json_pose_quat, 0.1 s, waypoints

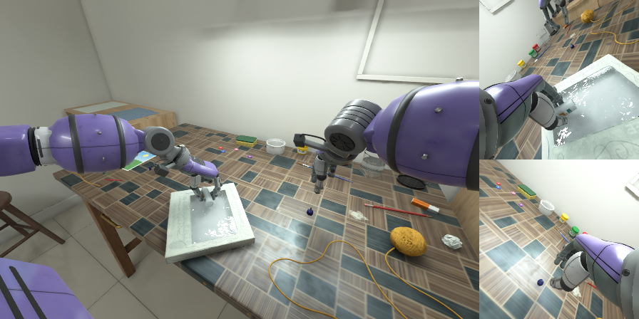R 658 71 852, 0 0 -100, 98 20 0, 28, tips 15 25 125, 23 68 125, 6 68 125, -10 40 66. L 533 353 778, 1 1 -100, -80 60 0, 17, tips 15 -30 125, 24 -62 125, 7 -61 125, -10 -43 56. Camera 210 46 1153, 75 44 -50, 51 -86 0
{"right": {"position": [0.658, 0.071, 0.852], "rotation": [0.002, -0.631, -0.775, 0.000], "gripper": 0.028, "thumb": [0.015, 0.025, 0.125], "index": [0.023, 0.068, 0.125], "middle": [0.006, 0.068, 0.125], "ring": [-0.010, 0.040, 0.066]}, "left": {"position": [0.533, 0.353, 0.778], "rotation": [0.008, -0.445, 0.896, 0.004], "gripper": 0.017, "thumb": [0.015, -0.030, 0.125], "index": [0.024, -0.062, 0.125], "middle": [0.007, -0.061, 0.125], "ring": [-0.010, -0.043, 0.056]}}

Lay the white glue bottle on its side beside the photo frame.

{"right": {"position": [0.658, 0.071, 0.851], "rotation": [0.002, -0.627, -0.779, 0.001], "gripper": 0.029, "index": [0.023, 0.069, 0.125], "middle": [0.006, 0.069, 0.125]}, "left": {"position": [0.533, 0.353, 0.777], "rotation": [0.011, -0.444, 0.896, 0.003], "gripper": 0.019, "thumb": [0.015, -0.029, 0.125], "index": [0.024, -0.063, 0.125], "middle": [0.007, -0.062, 0.125]}}
